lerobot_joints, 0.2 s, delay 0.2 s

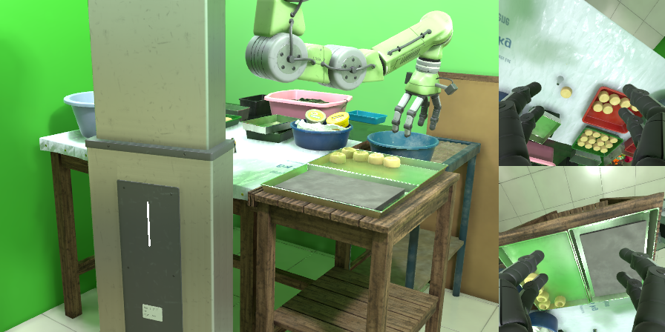R joints 40 -8 75 43 129 147 -68, 441 -450 194, 6 12 -99, -88 47 0, 100, tips 18 -58 146, 18 58 147, -18 58 147, -18 -58 147. L joints 4 12 55 59 103 165 22, 584 233 268, 12 3 -99, -20 98 0, 108, tips 18 62 147, 18 -62 146, -18 -62 146, -18 62 147. Torso joints 742. Base. Camera -1132 -561 530, 90 33 -28, 34 -94 1
{"right_j1.pos": 39.5, "right_j2.pos": -8.0, "right_j3.pos": 75.3, "right_j4.pos": 43.5, "right_j5.pos": 129.3, "right_j6.pos": 146.6, "right_j7.pos": -67.7, "right_grip.pos": 79, "right_thumb_x.pos": 18.4, "right_thumb_y.pos": -57.6, "right_thumb_z.pos": 146.5, "right_index_x.pos": 18.4, "right_index_y.pos": 57.9, "right_index_z.pos": 146.7, "right_middle_x.pos": -18.4, "right_middle_y.pos": 57.9, "right_middle_z.pos": 146.7, "right_ring_x.pos": -18.4, "right_ring_y.pos": -57.9, "right_ring_z.pos": 146.8, "left_j1.pos": 3.6, "left_j2.pos": 11.8, "left_j3.pos": 55.1, "left_j4.pos": 58.7, "left_j5.pos": 103.3, "left_j6.pos": 165.3, "left_j7.pos": 22.1, "left_grip.pos": 86, "left_thumb_x.pos": 18.4, "left_thumb_y.pos": 62.1, "left_thumb_z.pos": 147.0, "left_index_x.pos": 18.4, "left_index_y.pos": -62.0, "left_index_z.pos": 146.5, "left_middle_x.pos": -18.4, "left_middle_y.pos": -62.0, "left_middle_z.pos": 146.5, "left_ring_x.pos": -18.4, "left_ring_y.pos": 61.9, "left_ring_z.pos": 146.6, "t1.pos": 741.6, "forward.pos": 0.0, "left.pos": 0.0, "turn_left.pos": 0.0}

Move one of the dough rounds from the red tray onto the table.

{"right_j1.pos": 39.6, "right_j2.pos": -8.0, "right_j3.pos": 75.3, "right_j4.pos": 43.5, "right_j5.pos": 129.3, "right_j6.pos": 146.6, "right_j7.pos": -67.7, "right_grip.pos": 79, "right_thumb_x.pos": 18.4, "right_thumb_y.pos": -57.6, "right_thumb_z.pos": 146.4, "right_index_x.pos": 18.4, "right_index_y.pos": 58.3, "right_index_z.pos": 146.7, "right_middle_x.pos": -18.4, "right_middle_y.pos": 58.3, "right_middle_z.pos": 146.7, "right_ring_x.pos": -18.4, "right_ring_y.pos": -58.3, "right_ring_z.pos": 146.7, "left_j1.pos": 6.9, "left_j2.pos": 15.4, "left_j3.pos": 57.7, "left_j4.pos": 52.3, "left_j5.pos": 100.2, "left_j6.pos": 165.3, "left_j7.pos": 42.0, "left_grip.pos": 85, "left_thumb_x.pos": 18.4, "left_thumb_y.pos": 62.2, "left_thumb_z.pos": 147.0, "left_index_x.pos": 18.4, "left_index_y.pos": -61.7, "left_index_z.pos": 146.4, "left_middle_x.pos": -18.4, "left_middle_y.pos": -61.7, "left_middle_z.pos": 146.4, "left_ring_x.pos": -18.4, "left_ring_y.pos": 62.4, "left_ring_z.pos": 146.3, "t1.pos": 741.6, "forward.pos": 0.0, "left.pos": 0.0, "turn_left.pos": 0.0}
